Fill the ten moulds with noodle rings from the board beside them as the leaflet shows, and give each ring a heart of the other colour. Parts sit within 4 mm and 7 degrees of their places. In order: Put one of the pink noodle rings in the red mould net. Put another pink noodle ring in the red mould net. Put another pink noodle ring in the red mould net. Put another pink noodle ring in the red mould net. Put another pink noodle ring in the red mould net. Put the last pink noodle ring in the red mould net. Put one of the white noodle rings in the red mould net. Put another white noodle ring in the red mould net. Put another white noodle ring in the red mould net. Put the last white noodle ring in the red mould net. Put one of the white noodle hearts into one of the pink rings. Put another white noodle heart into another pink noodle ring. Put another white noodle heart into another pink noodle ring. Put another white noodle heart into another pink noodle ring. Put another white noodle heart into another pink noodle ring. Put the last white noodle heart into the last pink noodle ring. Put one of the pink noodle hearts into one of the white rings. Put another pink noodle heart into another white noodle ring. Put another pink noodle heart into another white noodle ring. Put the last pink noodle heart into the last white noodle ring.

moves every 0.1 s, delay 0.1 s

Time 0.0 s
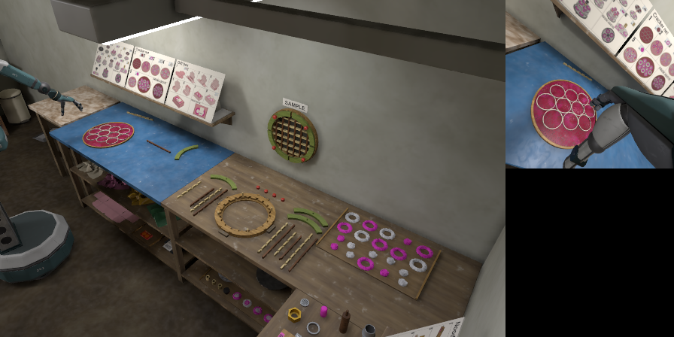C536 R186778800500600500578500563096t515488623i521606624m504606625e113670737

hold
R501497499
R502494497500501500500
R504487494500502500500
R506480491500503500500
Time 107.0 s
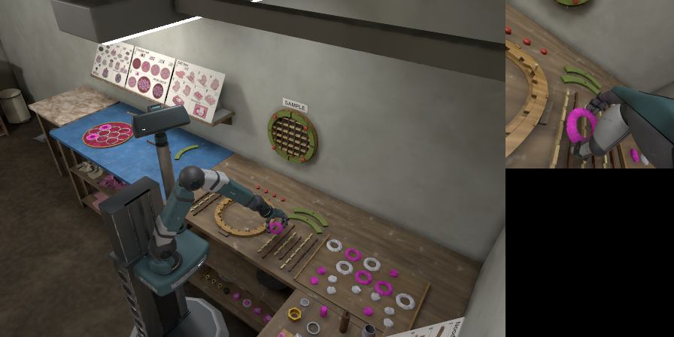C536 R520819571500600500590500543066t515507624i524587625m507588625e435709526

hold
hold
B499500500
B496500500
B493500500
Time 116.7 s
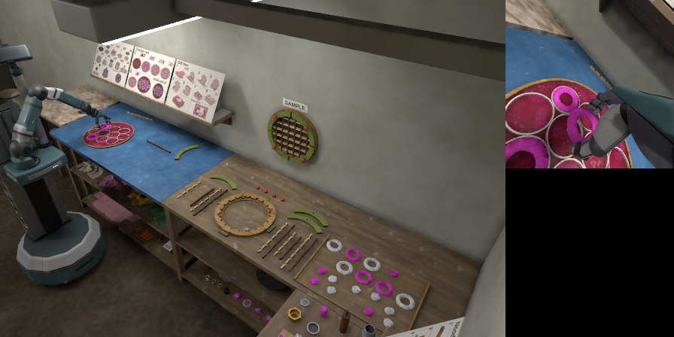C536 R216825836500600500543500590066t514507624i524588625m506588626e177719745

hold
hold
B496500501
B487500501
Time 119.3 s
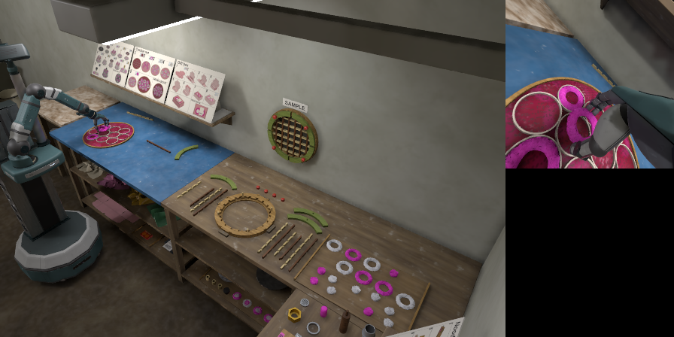C536 R213830835500600500546500589066t515507624i524588625m506588626e172720749

R501512499
R501513500
R500511500
R500508500
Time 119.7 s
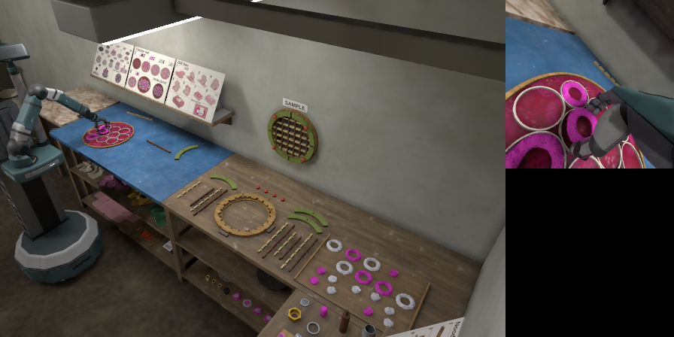C536 R213835835500600500546500589066t515507624i524588625m506588626e174722751

R500505499
hold
R500501500
hold
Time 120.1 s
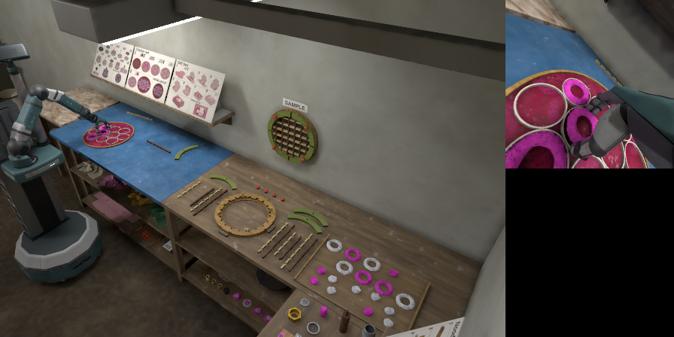C536 R213837835500600500546500589066t515507624i524588625m506588626e174723752

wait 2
R500499500t500505500i500497500m500498500
R500498500t500499500i500499500m500499500
R500496500t500498500i500502500m500502500
R500495499t500496500i500504500m500505500
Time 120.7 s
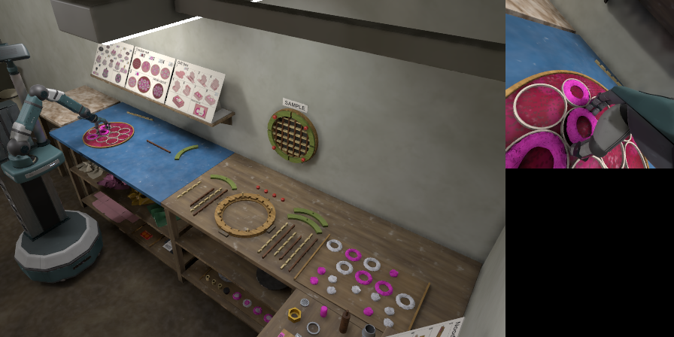C536 R213836835500600500546500589070t515504624i524589625m506589626e174722752

R500492499t500494500i500507500m500508500
R500487499t500494500m500506500
R502479497500501500500t500496500i500503500m500502499
R506473492500502500500t500499500
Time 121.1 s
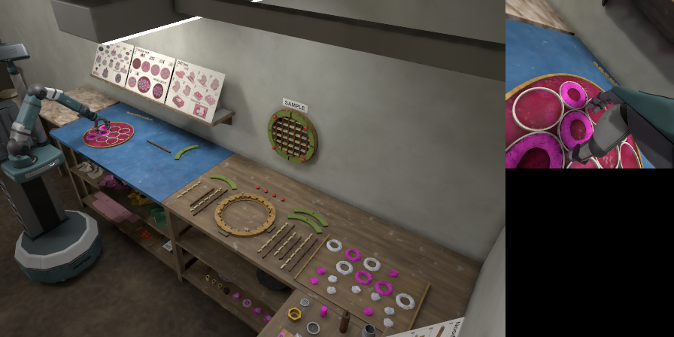C536 R214830835500600500546500589082t515499624i524595625m506596626e173720749

R515471481500504500500m500499500
R523475470500507500500
R529483462500509500500
R532490458500510500500
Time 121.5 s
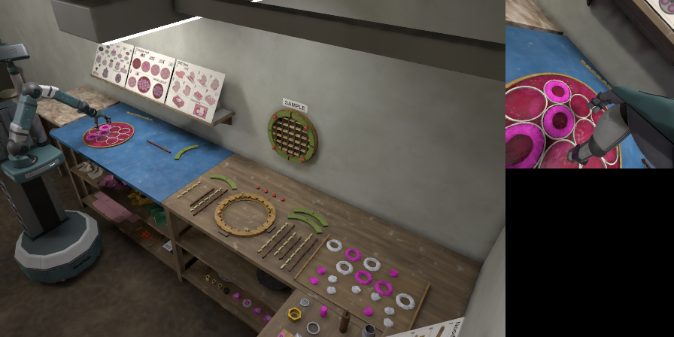C536 R223820823500600501555499584081t515499624i524595625m506595626e172713739

R533495457499510500500
R533498457499510500500
R533500458499510500500
R531500461500510500500
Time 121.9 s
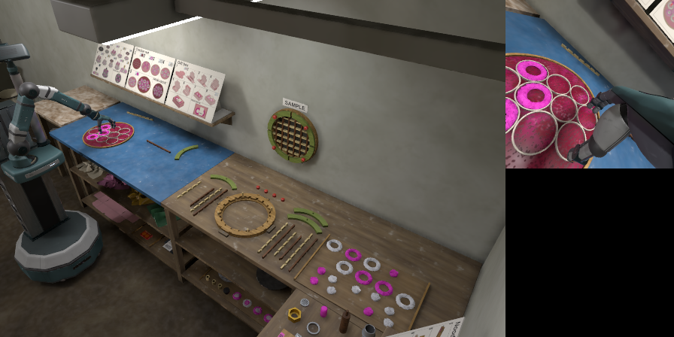C536 R236819806500600500567500574081t515499624i524595625m506595626e175710731

R526500466500508500500
R521500472499506500500
R515500481499505500500
R510500487500503500500
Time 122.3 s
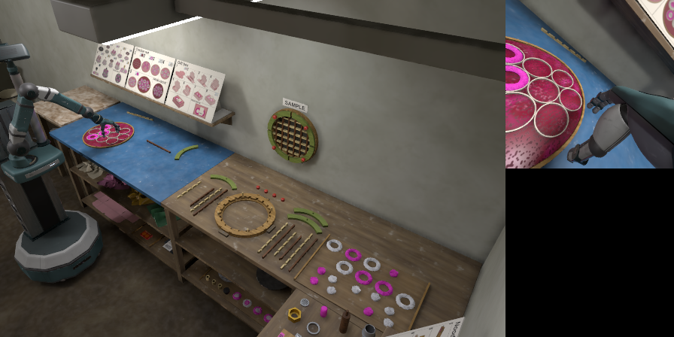C536 R245819795500600500574500567081t515499624i524595625m506595626e177709727

R505500493
hold
hold
hold
B501500500
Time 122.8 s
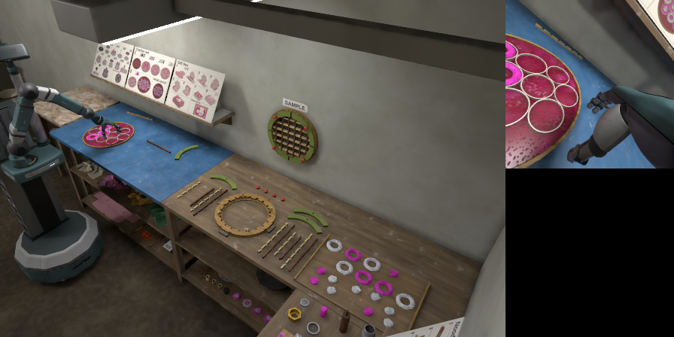C536 R246819793500600500575500566081t515499624i524595625m506595626e177709726

B503500500
B507500500
B510500500
B514500500
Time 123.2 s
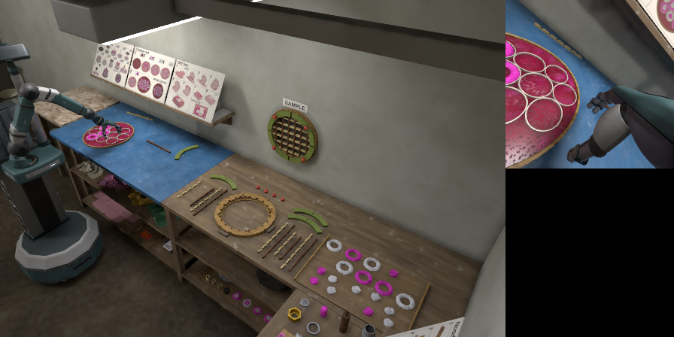C536 R249819791500600500575500566081t515499624i524595625m506595626e179709725

B518500499
B521500499
B524500499
B528500500
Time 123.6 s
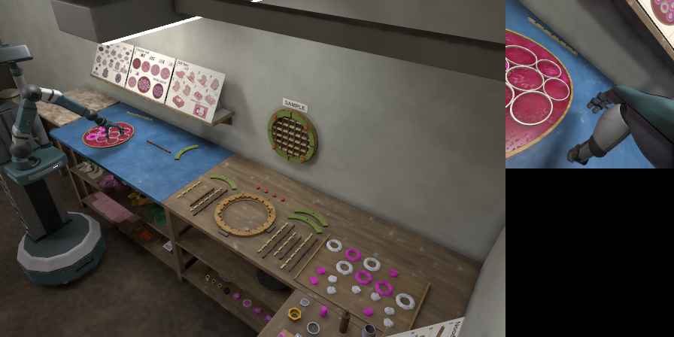C536 R256819786500600500575500566081t515499624i524595625m506595626e186709720

B532500500
B535500499
B538500499
B541500499
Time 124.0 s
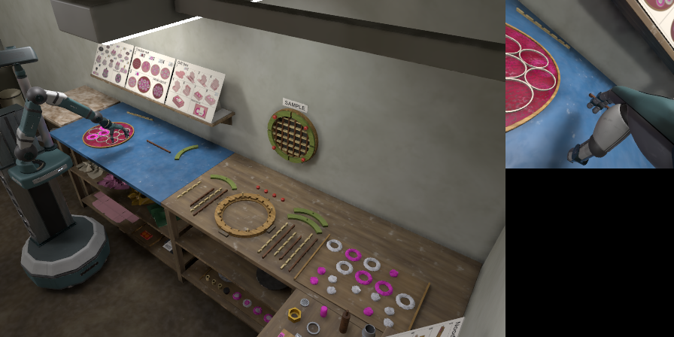C536 R268819777500600500575500566081t515499624i524595625m506595626e198709710

B544500499
B546500499
B549500499
B553500499
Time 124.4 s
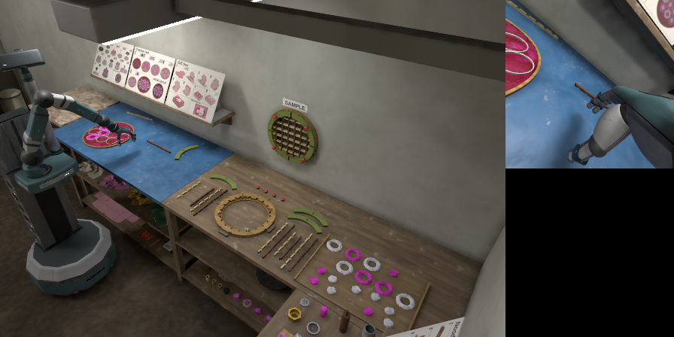C536 R286819763500600500575500566081t515499624i524595625m506595626e214709698

B555500499
B557500499
B560500499
B562500498
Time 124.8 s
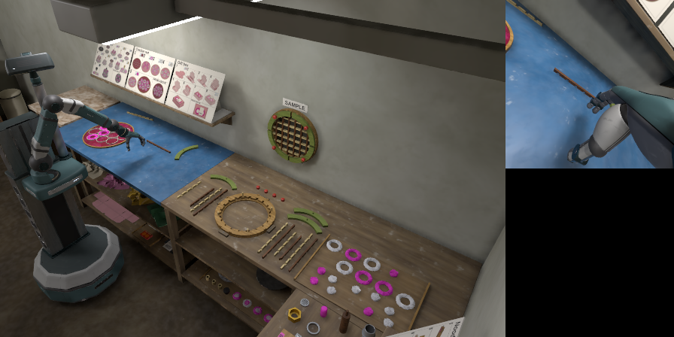C536 R304819749500600500575500566081t515499624i524595625m506595626e234709683

B564500498
B566500498
B568500499
B569500499
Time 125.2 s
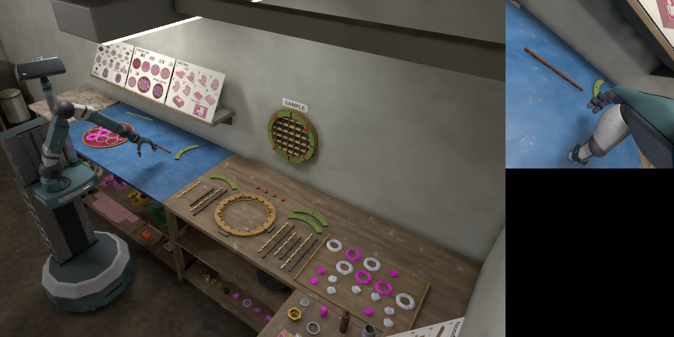C536 R327819731500600500576500565081t515499624i524595625m506595626e257709666

B571500498
B572500498
B573500498
B574500498
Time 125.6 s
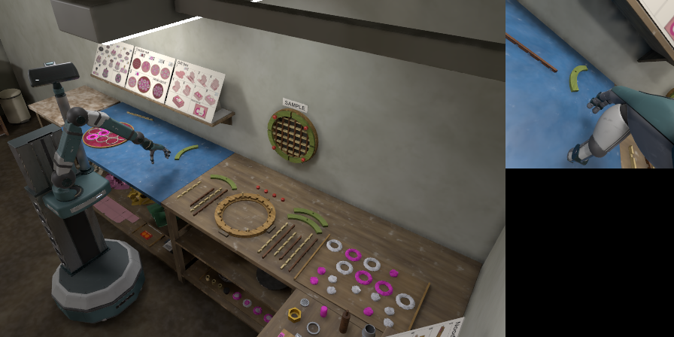C536 R353819712500600500576500565081t515499624i524595625m506595626e282709646

B575500498
B576500499
B576500499
B576500498
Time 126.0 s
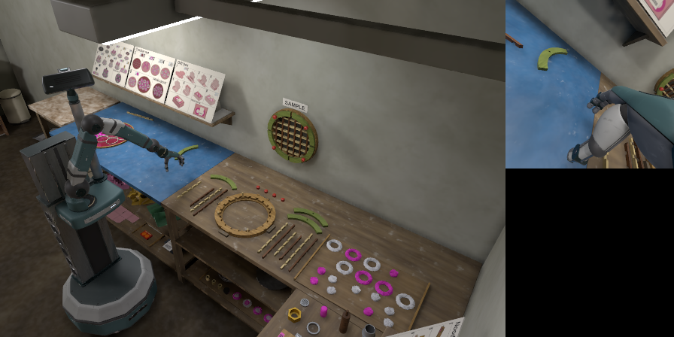C536 R379819691500600500576500565081t515499624i524595625m506595626e308709626

B576500498
B577500498
B577500498
B576500498
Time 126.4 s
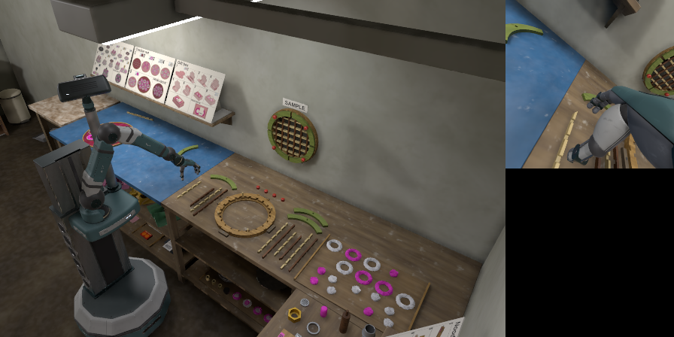C536 R409819667500600500577500564081t515499624i524595625m506595626e334709605

B575500498
B575500499
B574500499
B573500498
